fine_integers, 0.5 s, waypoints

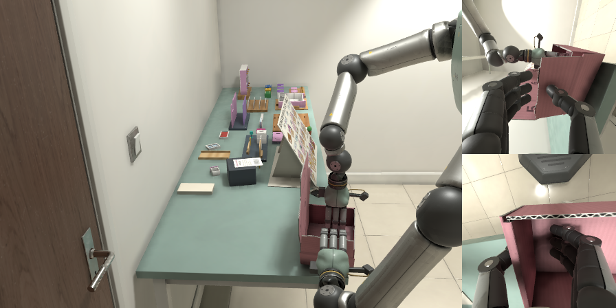R 422 -94 22, 0 -7 -100, 0 100 -7, 39, tips 0 -31 145, 23 27 146, 0 26 146, -23 25 146. L 426 179 134, 1 -100 -1, -1 1 -100, 23, tips 0 22 144, 23 -20 146, 0 -19 146, -23 -20 146. Base. Camera 430 1162 814, 24 -89 -40, -97 -24 -5
42185,-9352,2180,-60,31353,-1105,3906,0,-3054,14533,2303,2668,14592,0,2621,14604,-2303,2545,14617,42606,17937,13370,-215,22299,-22120,2337,0,2159,14420,2303,-1957,14621,0,-1948,14619,-2303,-2004,14637,0,0,0

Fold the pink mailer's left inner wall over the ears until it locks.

42185,-9816,1412,-11,31334,-1436,3875,0,-2884,14515,2303,2689,14675,0,2652,14687,-2303,2520,14675,43107,13380,14527,172,21961,-22796,2874,0,2460,14609,2303,-2092,14647,0,-2114,14647,-2303,-2167,14664,1,0,-2
